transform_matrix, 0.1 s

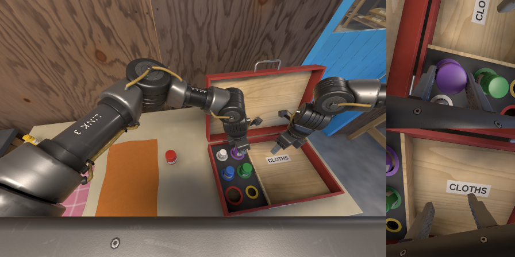R 418 -371 127, 0 0 -100, 49 -87 0, 57. L 436 -216 108, 7 -37 -93, -99 -16 -1, 47. Base. Head 0 54. Camera 123 -1 675, 59 0 -81, 0 -100 0
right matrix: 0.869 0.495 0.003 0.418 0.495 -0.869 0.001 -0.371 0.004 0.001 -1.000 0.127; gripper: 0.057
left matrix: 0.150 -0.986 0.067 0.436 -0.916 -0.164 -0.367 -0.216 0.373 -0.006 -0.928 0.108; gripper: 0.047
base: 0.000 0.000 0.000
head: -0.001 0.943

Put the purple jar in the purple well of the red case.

right matrix: 0.869 0.495 0.003 0.418 0.495 -0.869 0.001 -0.371 0.003 0.001 -1.000 0.127
left matrix: 0.151 -0.986 0.067 0.436 -0.915 -0.165 -0.367 -0.215 0.373 -0.006 -0.928 0.100; gripper: 0.037
